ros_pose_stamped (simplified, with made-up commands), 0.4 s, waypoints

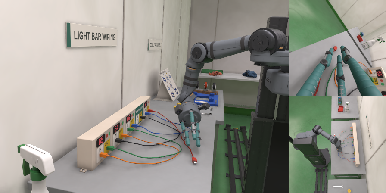R 194 -371 57, 89 23 -39, 37 10 92, 31. Base. Camera 1197 -297 442, -94 -27 -21, -28 96 4
pose: {position: {x: 0.1945, y: -0.3714, z: 0.0571}, orientation: {x: 0.507, y: 0.661, z: 0.437, w: 0.339}}
gripper: {position: 0.0305}
base: {forward: 0.0000, left: 0.0000, turn_left: 0.000}

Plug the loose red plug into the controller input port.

pose: {position: {x: 0.2402, y: -0.3621, z: 0.0439}, orientation: {x: 0.515, y: 0.658, z: 0.434, w: 0.336}}
